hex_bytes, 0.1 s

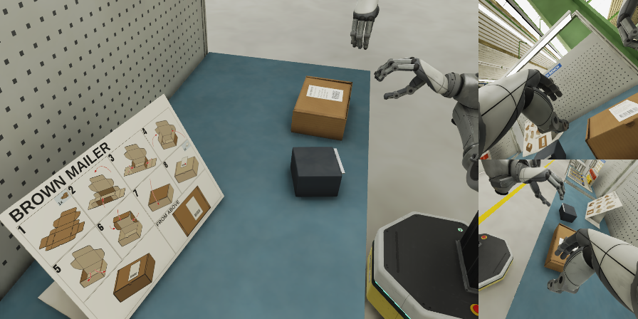R 423 481 1214, 12 99 5, -46 10 -88, 57, tips 13 14 134, 25 88 135, 7 88 135, -11 89 132. L 401 493 926, -83 53 16, 52 85 -11, 53, tips 13 -16 134, 25 -85 136, 7 -85 136, -11 -86 131. Base. Camera 1540, 0 63 77, 100 0 0

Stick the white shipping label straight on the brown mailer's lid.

80E7FA7FD8008008007058008008008008008008008008008008008008018017F88008008007C8800800800800800800800800800800800800800800800
